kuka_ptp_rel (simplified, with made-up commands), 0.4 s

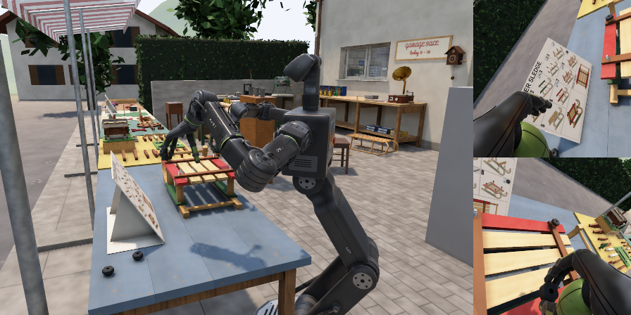R joints 93 32 -82 118 60 -95 84, 463 -73 230, 0 0 -100, 100 -4 0, 24, tips 15 26 124, 24 64 126, 7 65 125, -10 42 56, -22 42 51. L joints 19 83 15 122 85 -90 26, 383 384 311, 0 0 -100, -100 9 0, 96, tips 15 12 123, 21 -106 124, 4 -106 125, -13 -107 122, -28 -104 102. Torso joints 453. Base. Camera -183 1312 592, 36 -90 -25, -93 -37 0

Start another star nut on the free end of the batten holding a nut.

R: GRIP(9.6)
L: PTP_REL {A1 0.04, A2 0.10, A3 -0.08, A4 0.03, A5 0.05, A6 0.07, A7 0.06}
SET_base({forward 3.8, left 0.8, turn_left -3.41})
